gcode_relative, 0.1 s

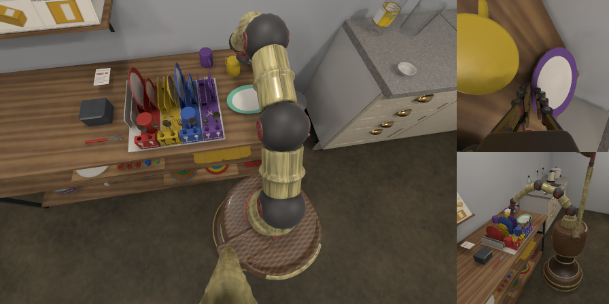R 784 -353 42, 27 -50 -82, 38 -73 57, 9. Base. Camera 32 163 834, 36 -18 -92, -44 -90 0

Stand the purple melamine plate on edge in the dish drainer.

G91 G1 X0.9 Y-1.4 Z10.2 A0.0 B0.0 C0.0 S0.0
